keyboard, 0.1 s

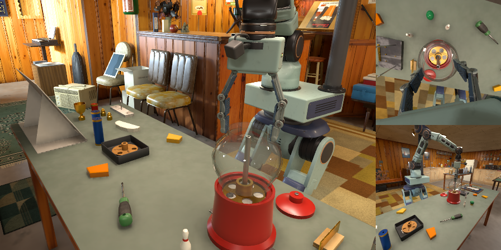R 129 216 547, -1 100 0, -91 -1 41, 91. Base. Camera 486, 0 36 93, 100 0 0

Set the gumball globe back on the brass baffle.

> f2 x9
